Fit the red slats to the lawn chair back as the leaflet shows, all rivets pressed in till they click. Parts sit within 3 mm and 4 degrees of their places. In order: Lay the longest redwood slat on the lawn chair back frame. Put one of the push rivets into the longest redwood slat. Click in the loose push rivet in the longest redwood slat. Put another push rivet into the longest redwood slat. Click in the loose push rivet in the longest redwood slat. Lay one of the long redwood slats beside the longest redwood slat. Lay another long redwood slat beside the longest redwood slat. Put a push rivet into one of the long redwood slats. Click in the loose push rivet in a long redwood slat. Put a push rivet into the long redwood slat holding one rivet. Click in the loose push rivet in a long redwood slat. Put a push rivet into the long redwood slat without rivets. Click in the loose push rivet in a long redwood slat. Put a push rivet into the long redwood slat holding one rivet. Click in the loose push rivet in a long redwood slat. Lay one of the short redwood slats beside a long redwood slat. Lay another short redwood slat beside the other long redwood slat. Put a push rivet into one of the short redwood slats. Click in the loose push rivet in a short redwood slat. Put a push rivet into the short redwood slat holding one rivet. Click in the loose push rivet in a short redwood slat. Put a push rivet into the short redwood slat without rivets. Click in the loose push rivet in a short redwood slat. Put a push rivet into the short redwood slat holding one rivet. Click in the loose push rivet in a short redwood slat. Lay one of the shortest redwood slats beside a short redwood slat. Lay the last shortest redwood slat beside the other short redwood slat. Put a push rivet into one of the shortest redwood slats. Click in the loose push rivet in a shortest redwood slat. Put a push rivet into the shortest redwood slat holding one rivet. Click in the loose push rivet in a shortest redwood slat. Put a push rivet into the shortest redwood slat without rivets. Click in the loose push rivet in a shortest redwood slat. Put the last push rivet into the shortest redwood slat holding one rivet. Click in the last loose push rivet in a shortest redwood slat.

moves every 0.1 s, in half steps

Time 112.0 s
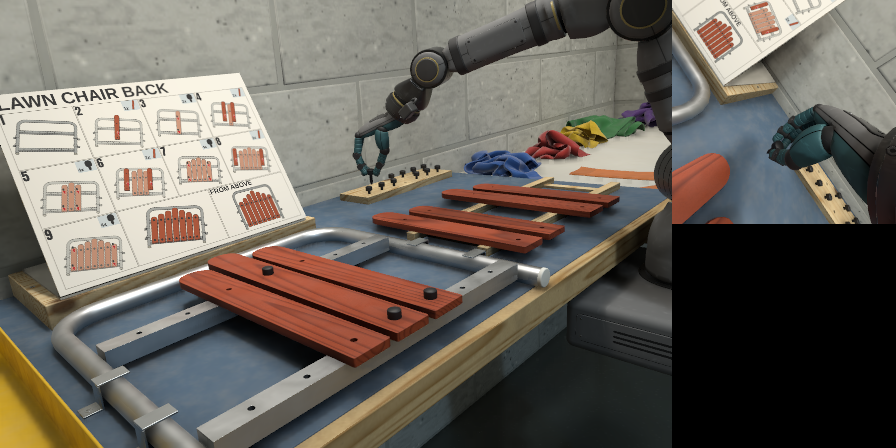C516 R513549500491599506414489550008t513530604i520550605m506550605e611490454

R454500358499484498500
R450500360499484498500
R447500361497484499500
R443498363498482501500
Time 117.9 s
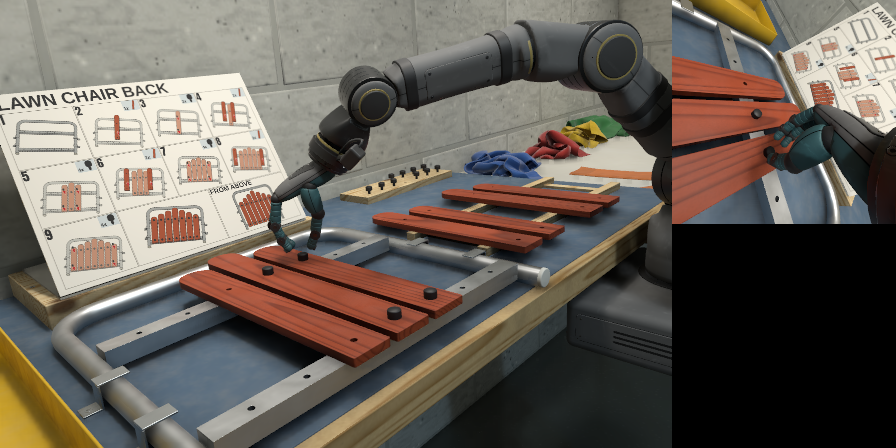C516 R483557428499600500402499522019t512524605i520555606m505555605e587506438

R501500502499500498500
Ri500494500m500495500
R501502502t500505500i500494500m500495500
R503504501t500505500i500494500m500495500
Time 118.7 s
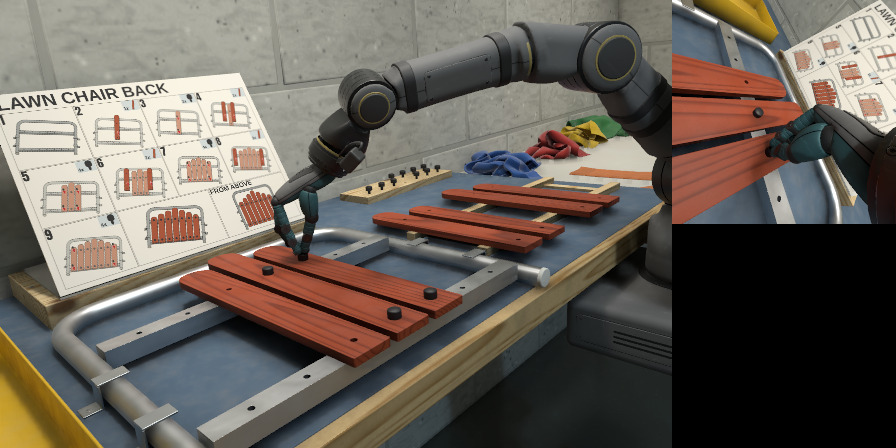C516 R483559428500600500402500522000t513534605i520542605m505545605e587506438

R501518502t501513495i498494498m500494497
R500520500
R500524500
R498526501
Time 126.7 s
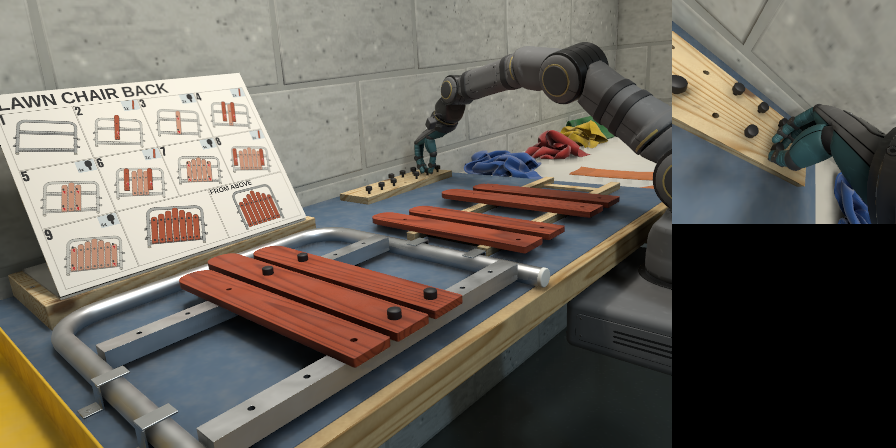C516 R552566582500600500449500586010t513528605i520549606m505551605e602513491

Rt501510496
R500498500t501510497m500495498
R500488500i499494498
R500474500
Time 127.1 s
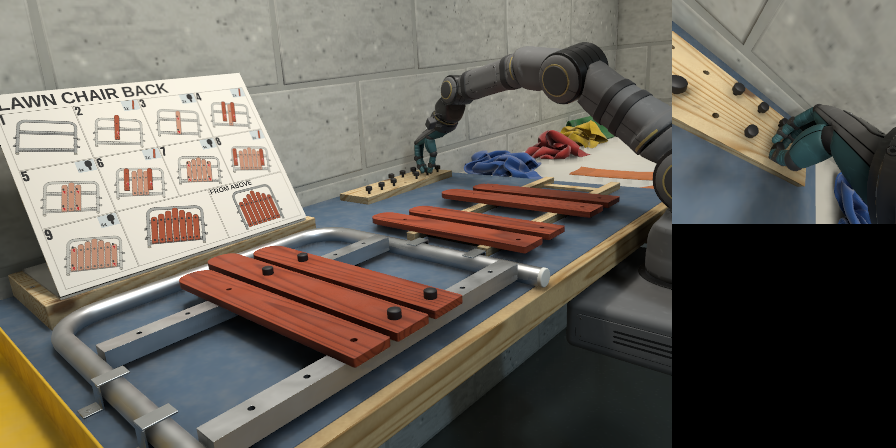C516 R552566582500600500449500586008t513529604i520548605m505551605e602513491

R500456500
R500446500
R500456500
hold
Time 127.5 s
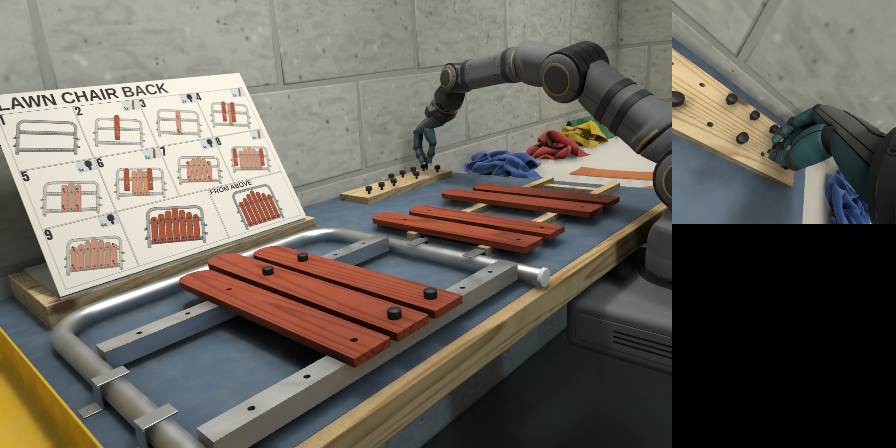C516 R552559582500600500449500586008t513529604i521548605m505551605e603513491

hold
hold
hold
R499488498
R497476490500496500500
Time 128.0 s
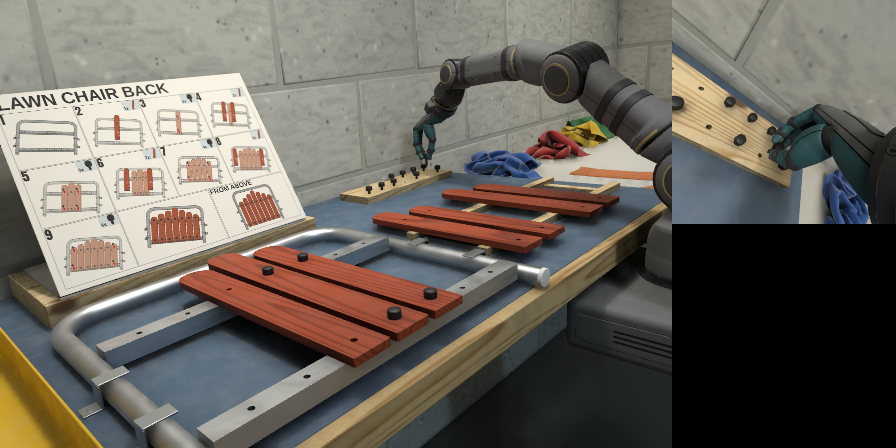C516 R552557582500600500449500586008t513529604i521548605m505551605e603513491

R489460468500490500500
R479452442500480500500
R467456407500470500500
R460468384499464498500e515434426
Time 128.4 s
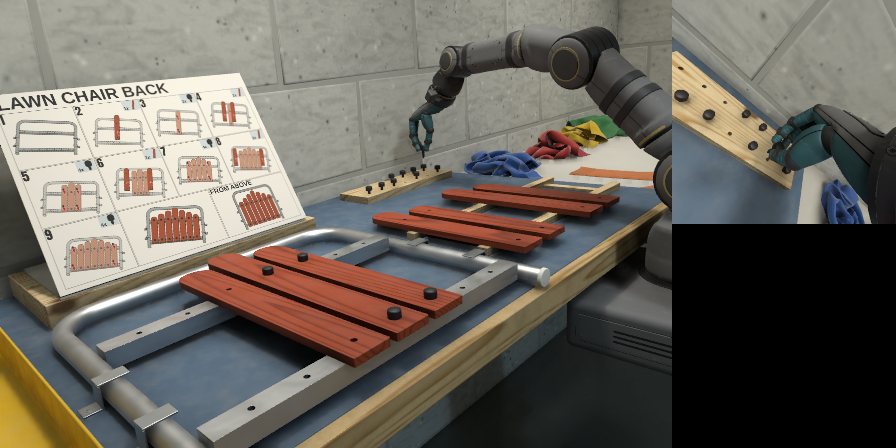C516 R548550572500600500440500580008t513529604i521548605m505551605e604507486

R455482369499460498500
R454492362499458498500
R454496362500458500500
R455500360498460501500
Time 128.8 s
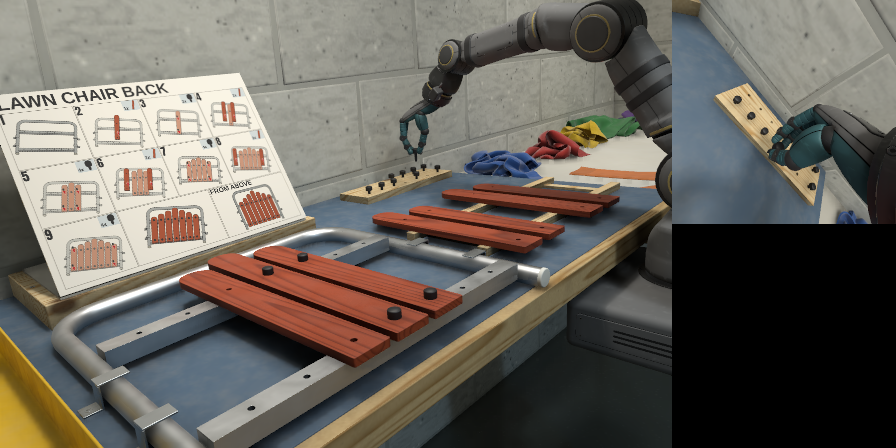C516 R542549553500600501425500566008t513529604i521548605m505551605e608497474

R455500360498460501500
R455500360497462499500
R457500359499462498500
R457498359499462498500
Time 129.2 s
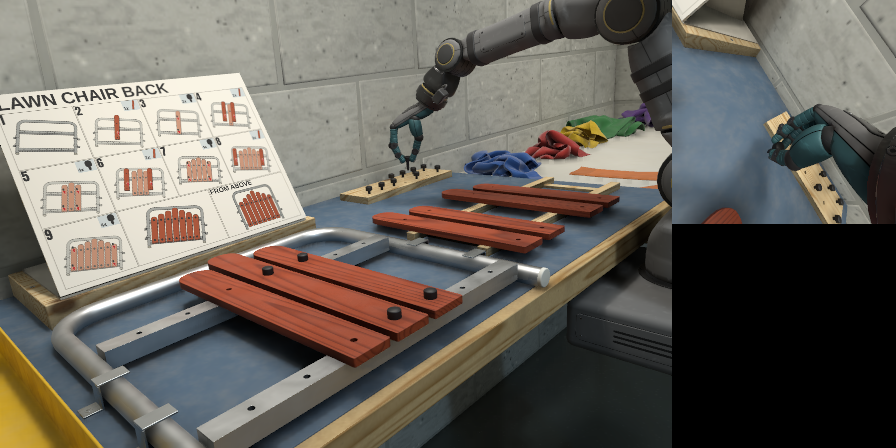C516 R533549527500600501411500546008t513529604i521548605m505551605e613492465

R459498360499462498500
R459498360497464499500
R459500360498464501500
R461500359498466501500
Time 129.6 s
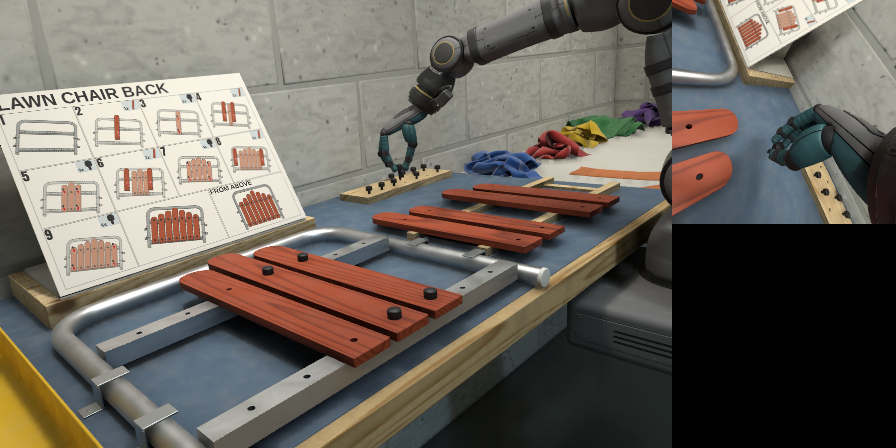C516 R527549504500600501404500527008t513529604i521548605m505551605e617489458

R461500359498466501500
R464500360497468499500
R464500360497468499500
R466500359500470500500
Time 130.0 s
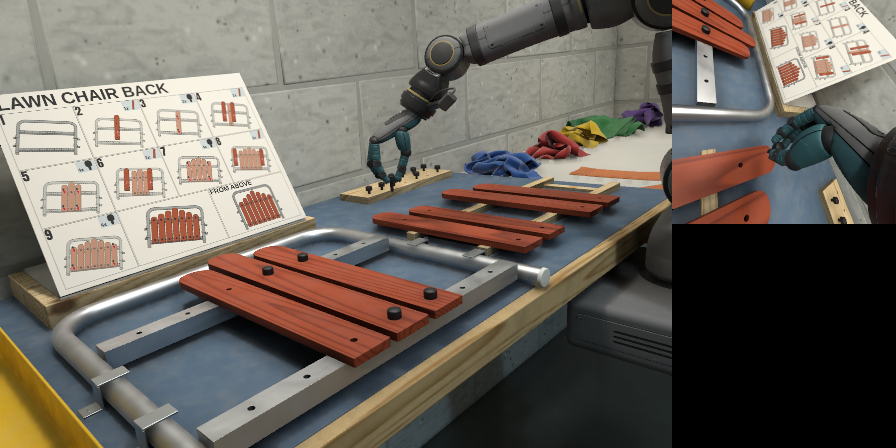C516 R520549481501600500400501509008t513529604i521548605m505551605e618488454

R465500357500470500500
R465498357500470500500
R467498358498470501500
R467498358498472501500
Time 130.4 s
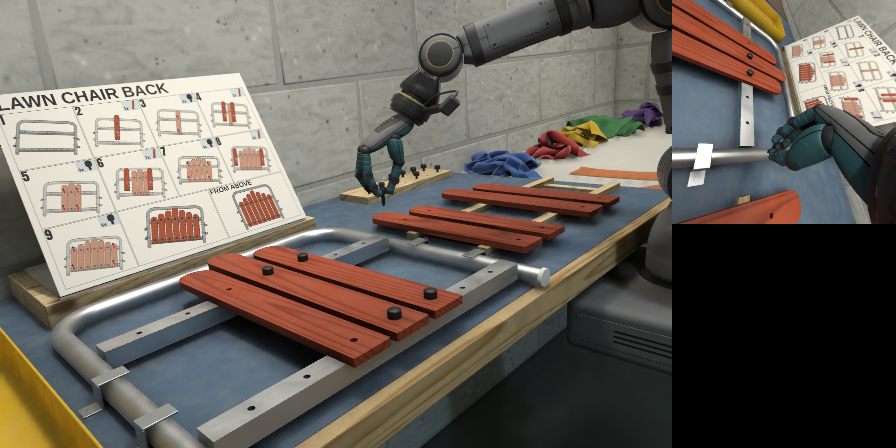C516 R515549461501600501400501494008t513529604i521548605m505551605e617488452

R469500357498474501500
R469500357498474501500
R471500356500474500500
R472498358500476500500
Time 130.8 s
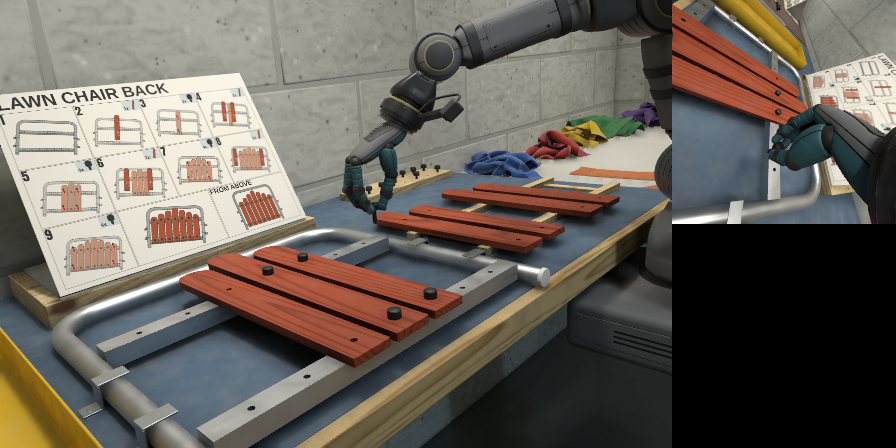C516 R510549434501600501403501478008t513529604i521548605m505551605e612490450

R474498357500476500500
R474498357498478501500
R475500356498478501500
R475500356498480501500
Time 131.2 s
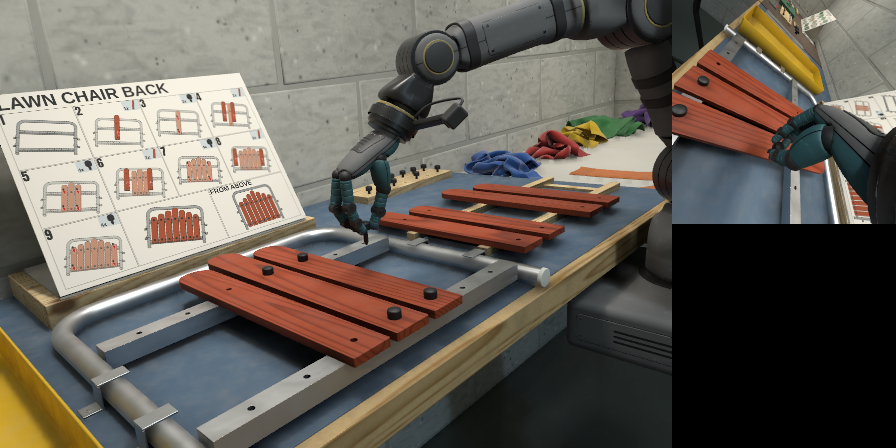C516 R505549411501600501406501465008t513529604i521548605m505551605e604493446

R475500356498480501500
R475498356498480501500
R478500357498480501500
R481504358498482501500
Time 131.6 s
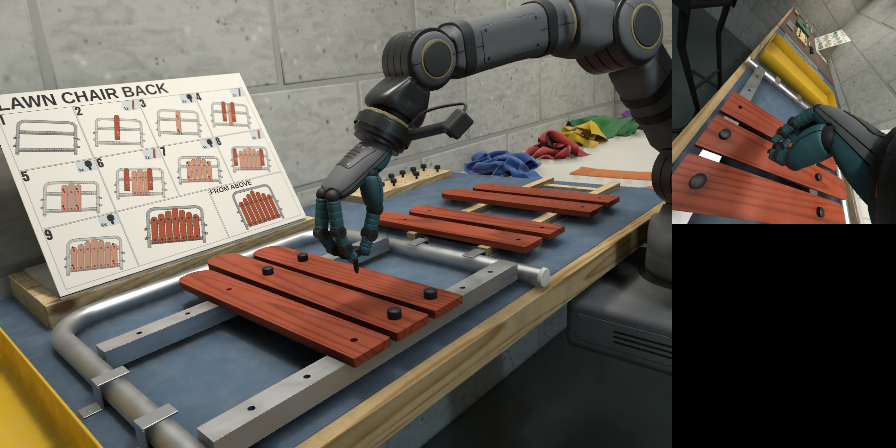C516 R501549387501600500411501455008t513529604i521548605m505551605e594500439

R482512371499484503500
R485520385499488503500
R490524418499492503500
R494524450498494501500
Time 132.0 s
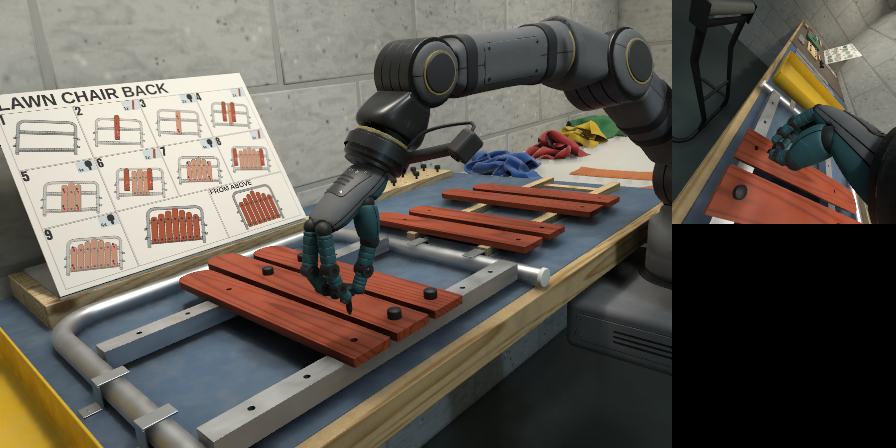C516 R499552370501600500414501450008t513529604i521548605m505551605e586510428

R498516477
hold
R500502500
hold
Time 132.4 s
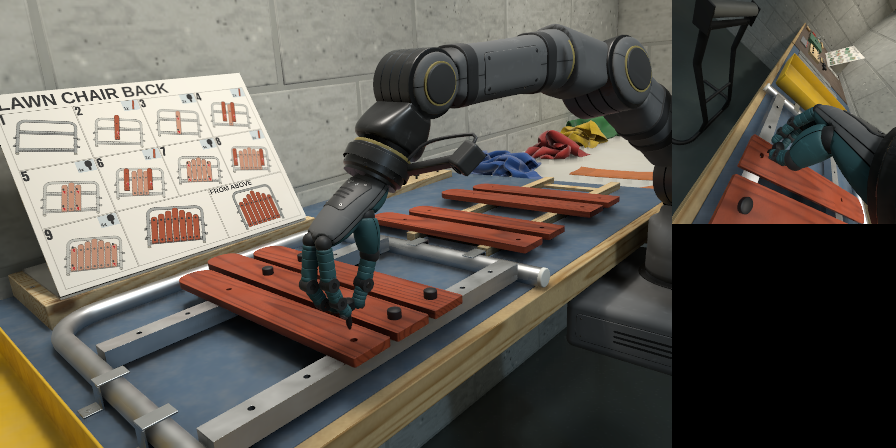C516 R498554367501600500414500448008t513529604i521548605m505551605e585512426

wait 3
R501498502
hold
R501496502
hold
hold
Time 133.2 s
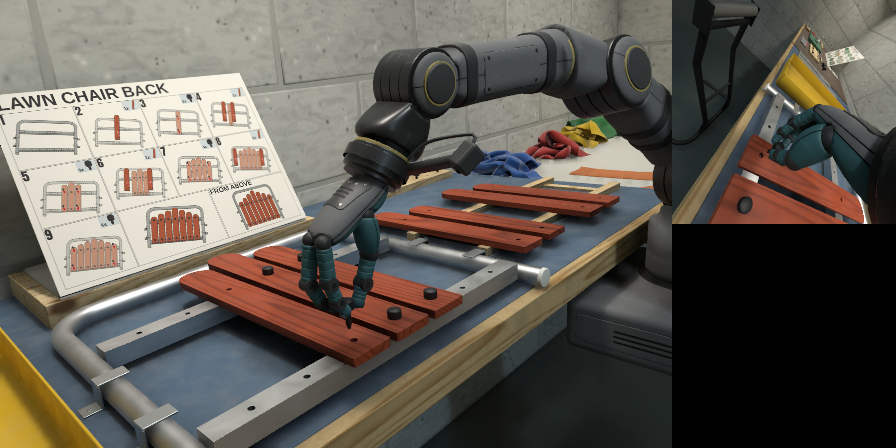C516 R498554367500600500414500448008t513529604i521548605m505551605e585512426

hold
R502500504
R502502504
R503506505501500502500
R503508505
R504512505
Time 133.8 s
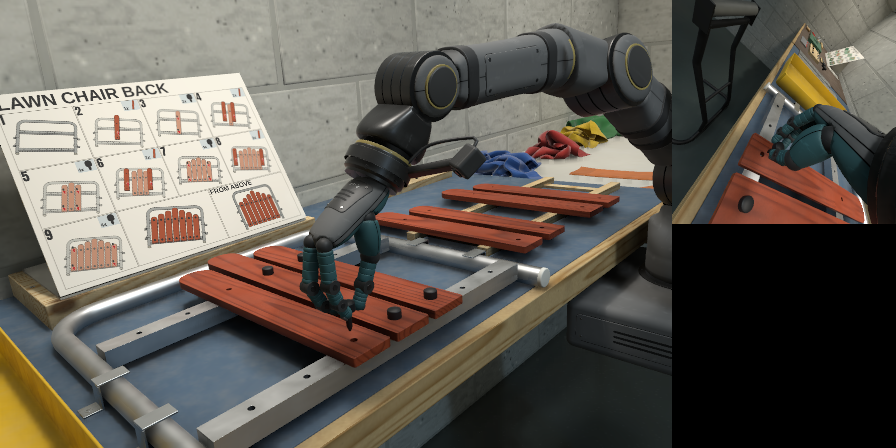C516 R499555367500600500414500448008t513529604i521548605m505551605e585512427

R502512504
R501514502
R501514502
R501514502
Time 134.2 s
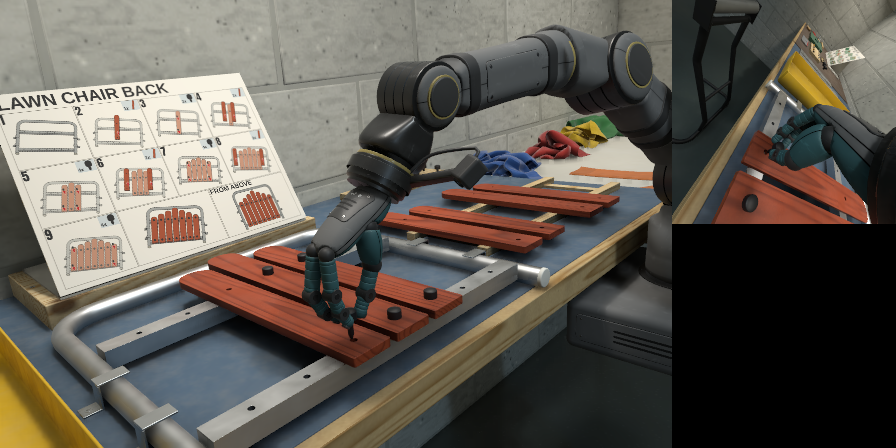C516 R499557368500600500414500448008t513529604i521548605m505551605e585511427

R501514502
R501514502
R501514502
R501512502
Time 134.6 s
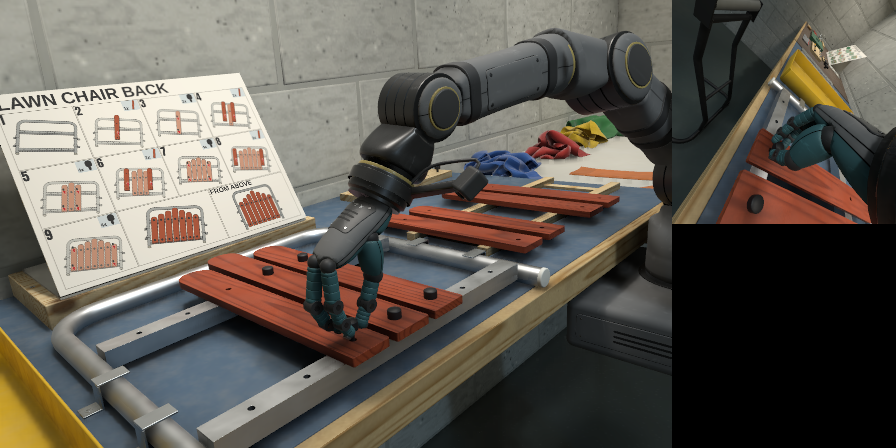C516 R499560367500600500414500448008t513529604i521548605m505551605e585511427

hold
hold
hold
hold
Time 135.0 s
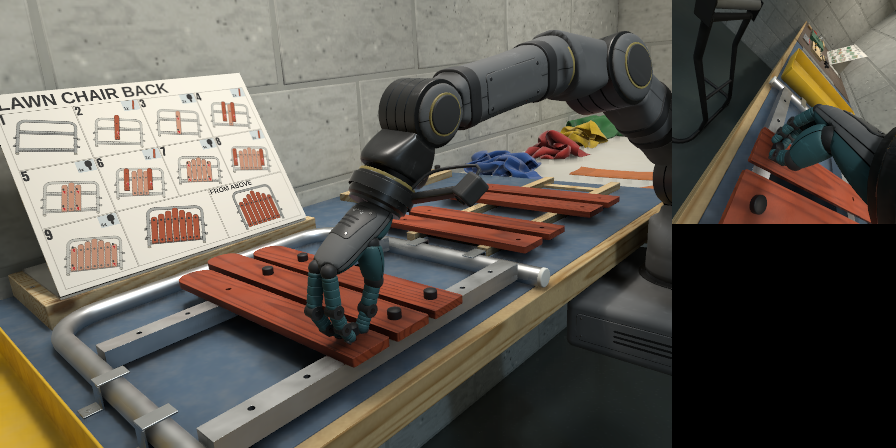C516 R499560367500600500414500448008t513529604i521548605m505551605e585511427

Rt501505499i499497499m500497499
R499498503t500501500i500499500m500499500
R499496503499500498500t500499500i500501500m500501500
R501494502t500499500i500502500m500502500
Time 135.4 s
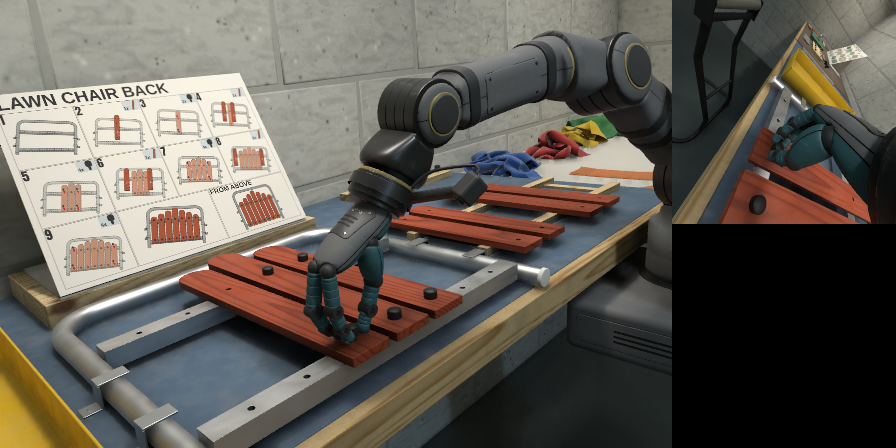C516 R499560367500600500414500448010t513527605i521549606m506552605e585512427

R500486500t500498500i500503500m500503500
R500478500t500498500i500503500m500503500
R500480500t500497500i500503500m500503500
Ri500504500m500501500
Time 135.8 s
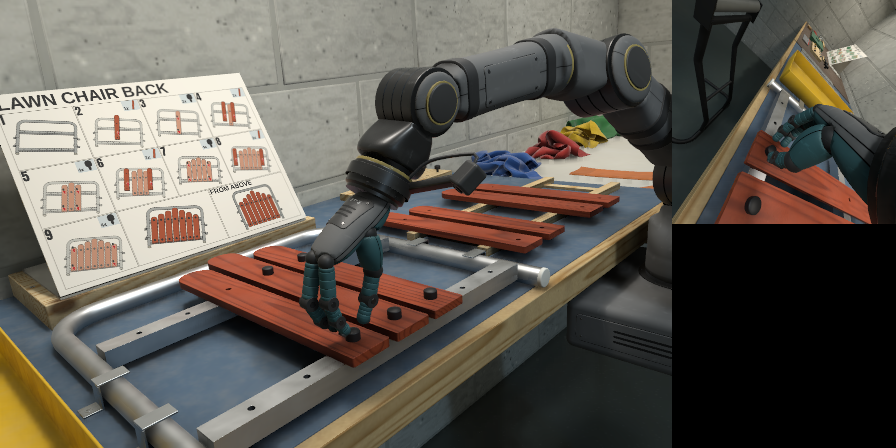C516 R499558367500600500414500448016t513525605i521552605m506555605e585512427

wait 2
Ri499501500
hold
R499498503t500506500i500494500m500495500
R499500503501502502500t500505500i500495500
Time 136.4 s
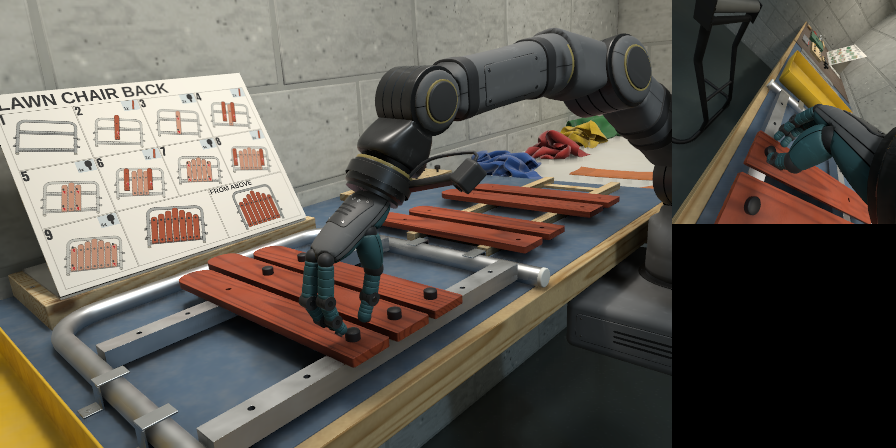C516 R499558367500600500414500448017t513525605i520554606m506554605e585512427

Rt500505500i500494500m500495500
R501502502t500505500i500494500m500495500
R501504502t500505500i500494500m500495500
R501506502t500505500i500494500m500495500
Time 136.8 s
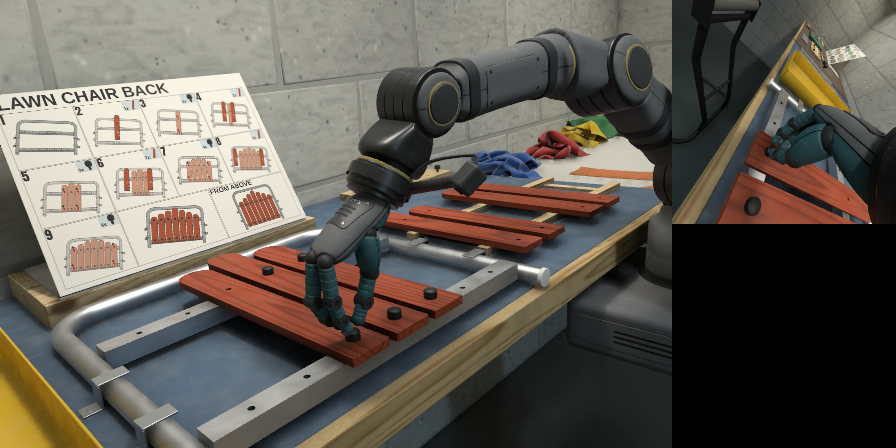C516 R498558367500600500414500449003t513531605i520547606m506547605e585512427

R501510502t500505500i500495500m500495500
R501510502t500503499i499497499m500499499
R501514502t500508497i499495498m499496498
R501518502t501511496i499495498m499494498
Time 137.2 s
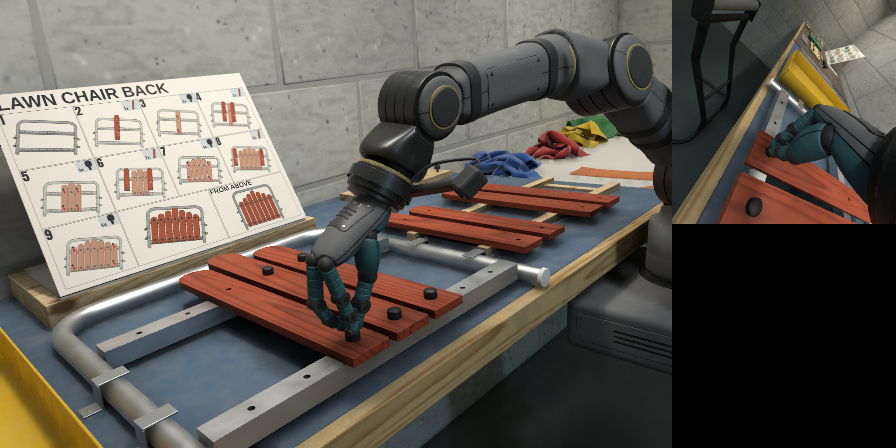C516 R498559367499600500414499449000t513533605i519541605m505545605e585512427

R501522502t501512496
R499524503t501513496i499497499m500494498
R499528503
R499500503t501514495
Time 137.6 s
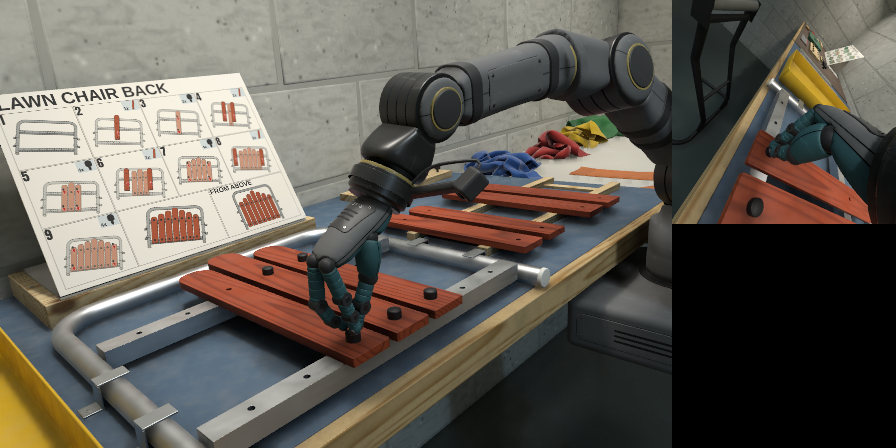C516 R499559367499600500414499449000t513534605i520539605m505543604e585512427

hold
hold
Rt501511496i499497499
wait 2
R499494503t501508497i499498499m500499499
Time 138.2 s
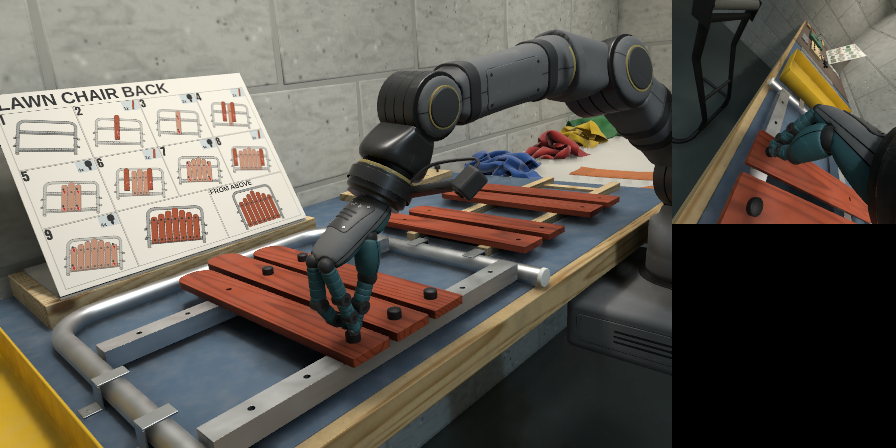C516 R499559367500600501414500449000t512535605i520540605m505541604e585512426

R499490503t501505499i500499500m500500501
hold
R502490504m500499500
Rt501504499i499500500
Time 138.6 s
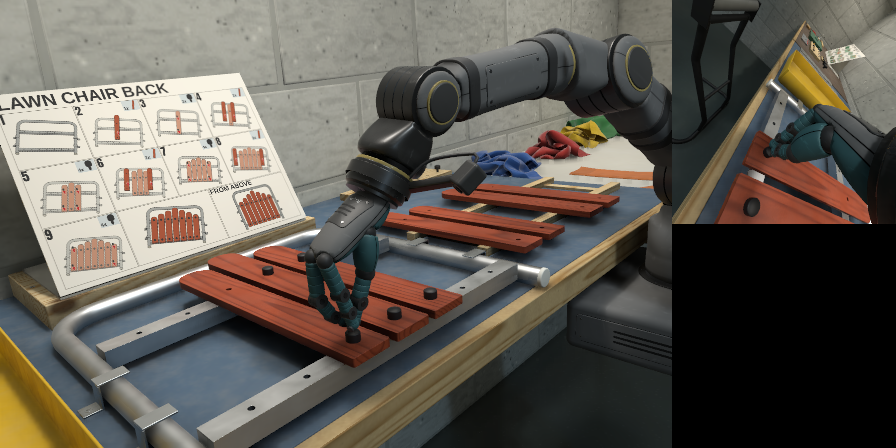C516 R498558367500600500414500449000t513535605i520540605m506542605e585512426

Rt500504499i499500500
R501498502i500501500
Ri500499500
hold
hold
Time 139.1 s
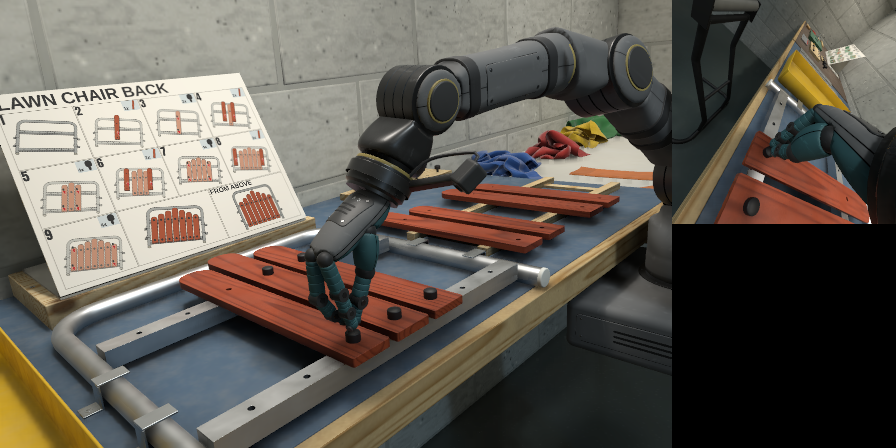C516 R498557367500600500414500449000t512535605i520542605m506542605e585512426

R503490505t500503499i500500499m499500500
R503478512t500495500i501507501m500507501
R506460535500502500500t500486500i501516501m500513501
R509452560500506500500t500481500i500518500m500517500
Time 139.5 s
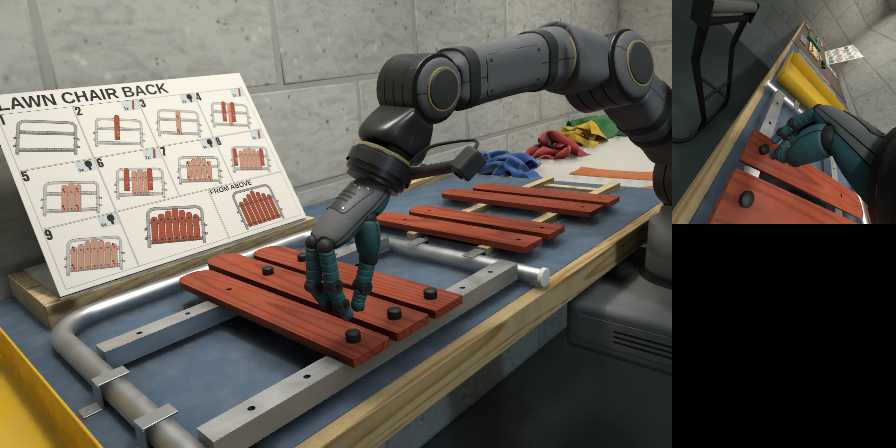C516 R499554370500600501414500449010t513528605i521551606m506550606e586511427

R514454593500510500500i500514500m500515500
R520466619500512500500i499508499
R521480636500514500500
R522490643501516502500
